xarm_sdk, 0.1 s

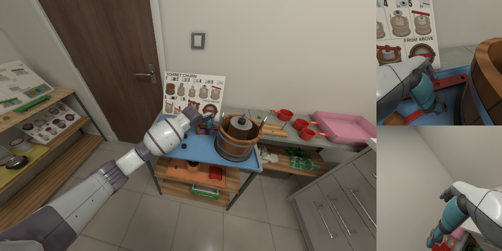R 458 -625 472, 94 29 -19, 34 -89 30, 119, tips 21 -14 152, 30 130 154, 6 130 155. L 830 -48 12, 1 -50 -87, -100 0 -1, 27, tips 24 -26 133, 25 -92 135, 8 -54 93. Base. Head 10 43. Camera 220 14 589, 72 12 -68, 17 -99 0
right.set_servo_cartesian([457.9, -624.9, 472.5, 122.0, -69.1, 77.2])
right.set_gripper_position(850)
right.move_thumb(21.3, -13.6, 151.9)
right.move_index(29.9, 129.6, 153.6)
right.move_middle(5.7, 130.2, 154.5)
left.set_servo_cartesian([829.5, -47.7, 12.1, -179.2, -30.0, -90.6])
left.set_gripper_position(193)
left.move_thumb(24.0, -25.6, 133.4)
left.move_index(24.6, -91.5, 135.3)
left.move_middle(8.4, -54.4, 92.9)
base.move(0.0, 0.0, 0.0)
head.move(9.8, 42.9)

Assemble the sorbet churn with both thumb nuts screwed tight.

right.set_servo_cartesian([458.3, -625.0, 472.3, 122.1, -69.1, 77.1])
right.move_thumb(21.2, -13.5, 151.9)
left.set_servo_cartesian([832.6, -48.2, 12.2, -179.3, -30.0, -90.6])
left.set_gripper_position(191)
left.move_thumb(24.1, -25.3, 133.5)
left.move_index(24.7, -90.6, 135.2)
left.move_middle(8.3, -54.4, 93.1)
base.move(0.0, 0.1, 0.0)
